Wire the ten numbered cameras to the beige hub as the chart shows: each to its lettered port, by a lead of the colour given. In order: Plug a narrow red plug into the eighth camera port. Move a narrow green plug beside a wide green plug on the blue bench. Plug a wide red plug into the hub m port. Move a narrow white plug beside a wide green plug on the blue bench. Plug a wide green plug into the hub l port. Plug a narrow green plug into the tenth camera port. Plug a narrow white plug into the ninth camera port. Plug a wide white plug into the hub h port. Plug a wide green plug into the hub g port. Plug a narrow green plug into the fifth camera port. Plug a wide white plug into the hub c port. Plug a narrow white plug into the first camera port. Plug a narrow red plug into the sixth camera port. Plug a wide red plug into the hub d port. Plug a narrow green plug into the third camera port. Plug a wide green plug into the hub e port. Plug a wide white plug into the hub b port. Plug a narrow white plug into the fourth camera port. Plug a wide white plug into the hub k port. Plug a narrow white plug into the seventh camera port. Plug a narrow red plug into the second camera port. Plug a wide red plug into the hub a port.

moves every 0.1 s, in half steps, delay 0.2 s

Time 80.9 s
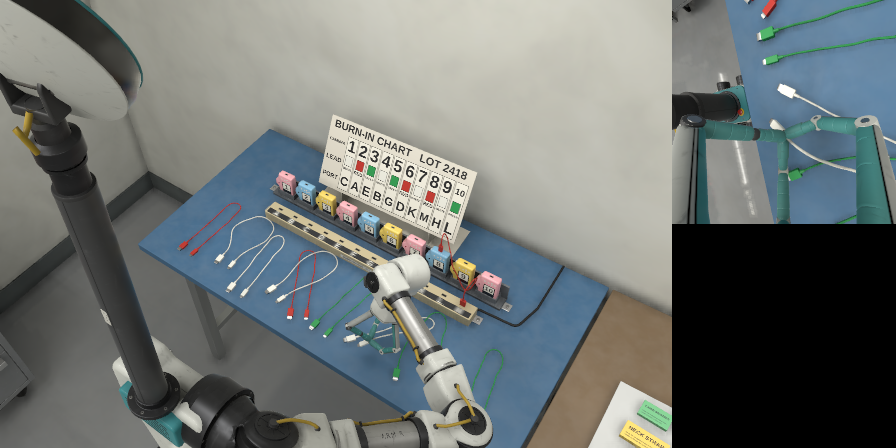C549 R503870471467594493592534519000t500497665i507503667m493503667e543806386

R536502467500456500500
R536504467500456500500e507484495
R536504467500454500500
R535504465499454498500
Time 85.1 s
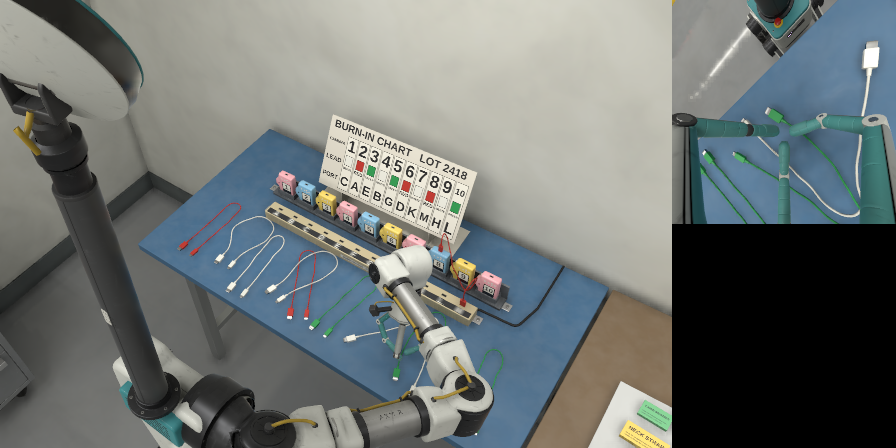C549 R523873462491594467527534590015t500487670i513507668m488508667e544795395

Rt500492503
Rt500492503
Rt500491503
Rt500491503
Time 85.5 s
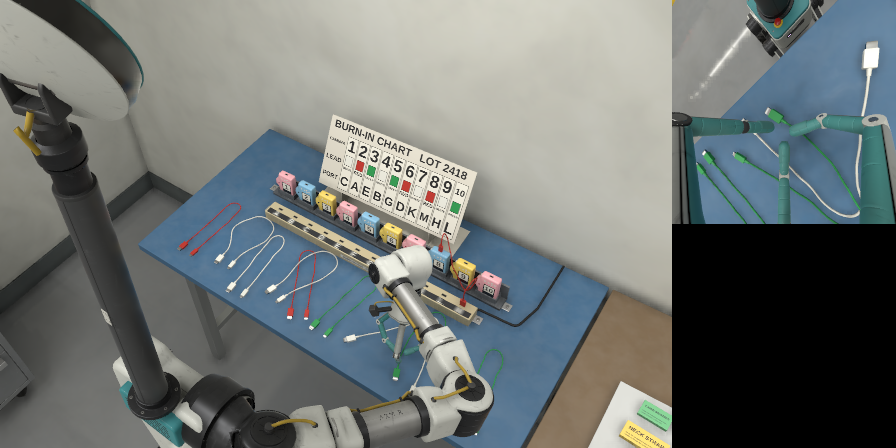C549 R523873462491594467527534590023t500476674i513507668m488508667e544795395

Rt500491502
Rt500493502
Rt500495502
Rt500496502
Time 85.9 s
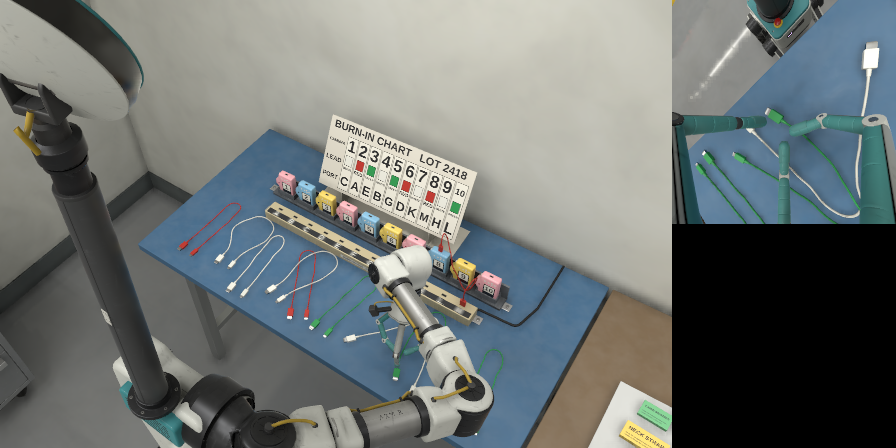C549 R523873462491594467527534590031t500464677i513507668m488508667e544795395

R497502497t500497502
R491528484501498502500t500497502
R485554472501496502500t500497502
R485556472t500496502
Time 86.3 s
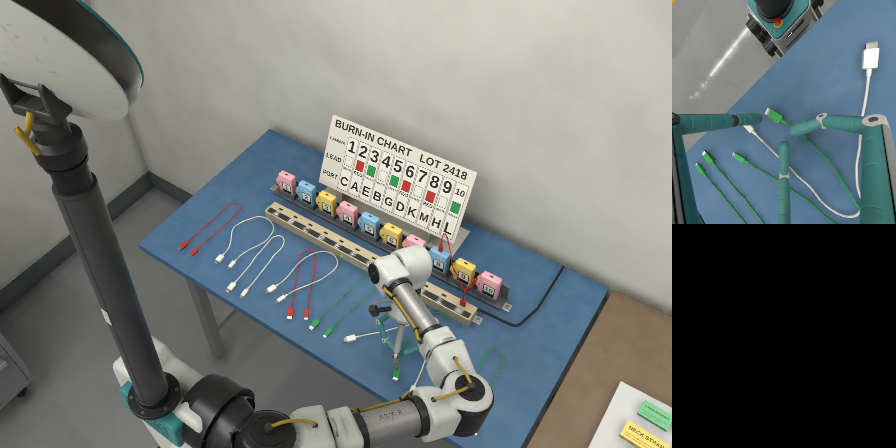C549 R523875461491594467526534590034t500458681i513507668m488508667e544796394

R488538483t500496502
R493518494502498499500t500496502
Rt500496502
R497502499
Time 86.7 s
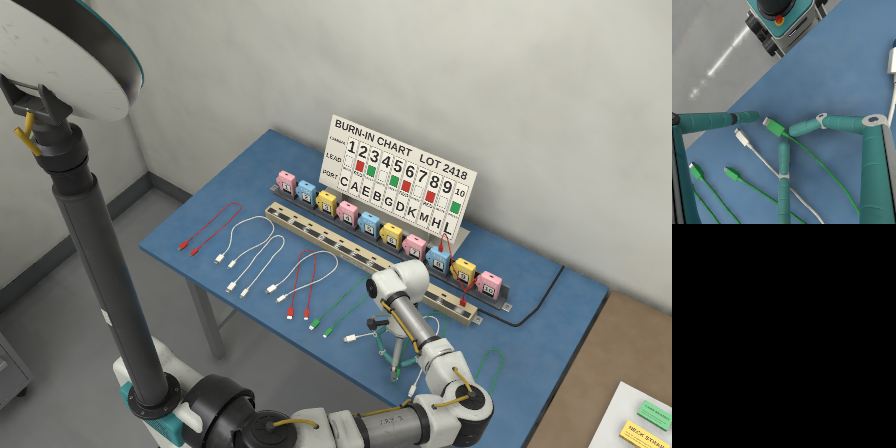C549 R521883458490594467525534591037t500454683i513507668m488507667e544800392

Rt500496502
Rt500496502
Rt500516493i498499501m502499501
R497500499t500520486i496498501m504498501
R498498501t500516486
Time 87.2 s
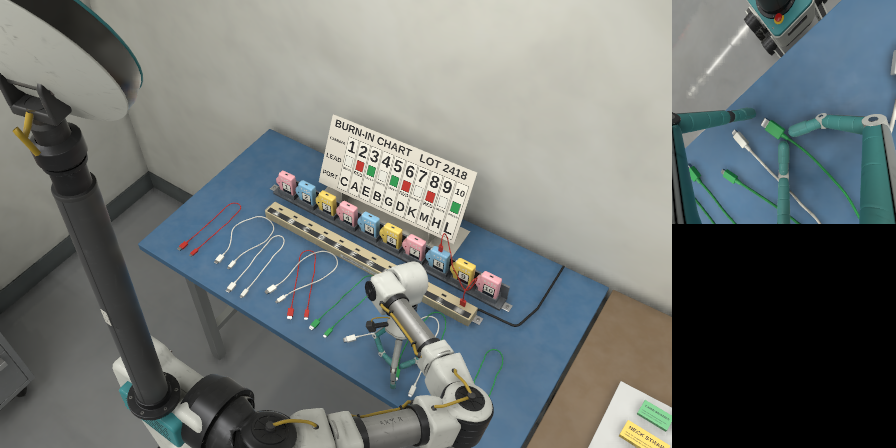C549 R521883458491594468524533591041t500448686i513507667m487507667e544800391

Rt500507490i496498501m504498501
R499498503t500505495i495498500m504498500
Rt500505497i495498500m505498500
R499498503i499501500m501500500
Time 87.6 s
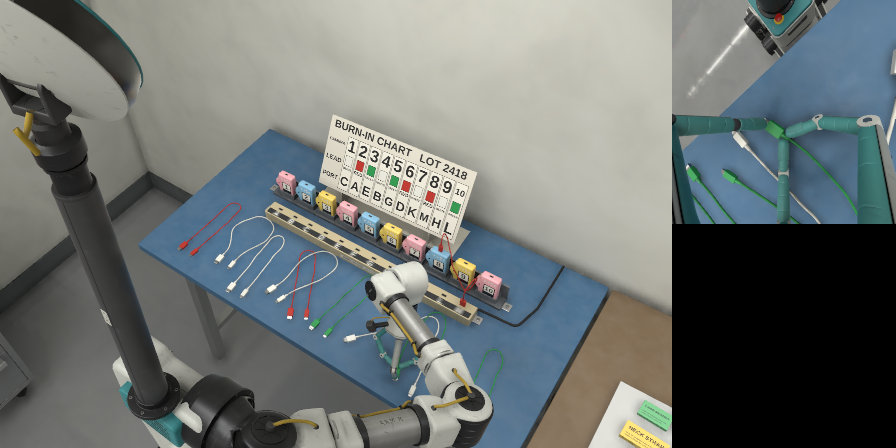C549 R521883458491594468524533591019t500470669i508504668m492504667e544800392

Rt500505500
R497498503t500505500i500501499
R497494503t500505500
R498488501t500505500
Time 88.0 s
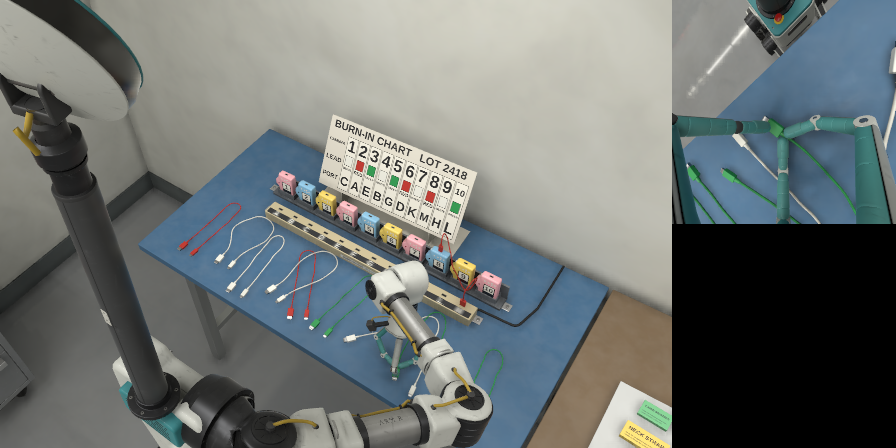C549 R521883458491594468524533591014t500476667i507503668m493503668e544800392

R498478501t500505500m500501500
R498466501t500505500
R500456504t500505500
R500448509t500505501
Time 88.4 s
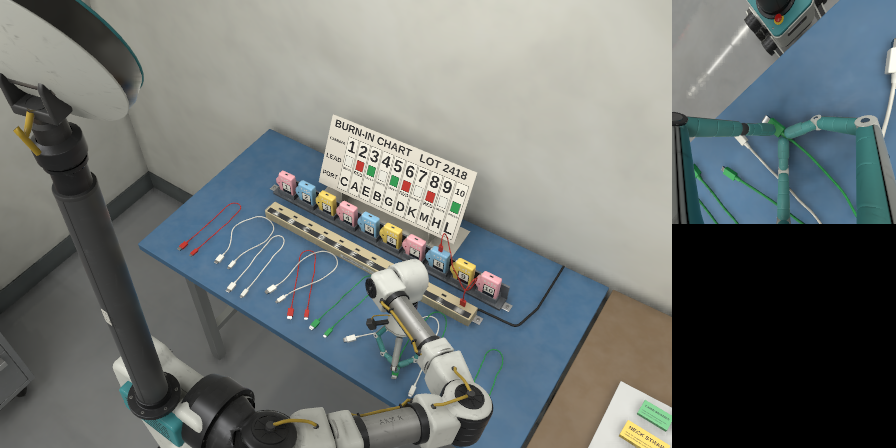C549 R521880459491594468524533591009t500483667i507504668m492504668e544799392

R501446513t500505501e503472512
R500450515t500505500e504464514
R500466511t500506500e503470512
Rt500506500
